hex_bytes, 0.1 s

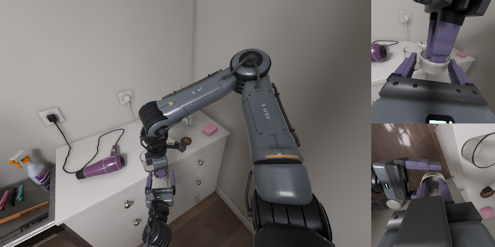R -99 526 364, 0 100 0, -32 0 95, 31. L -99 546 367, -6 0 100, 100 0 6, 80. Head -74 37. Camera 1508, 0 61 79, 100 0 0

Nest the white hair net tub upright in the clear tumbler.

8088117AE800800800A238008027B3800800800274800800
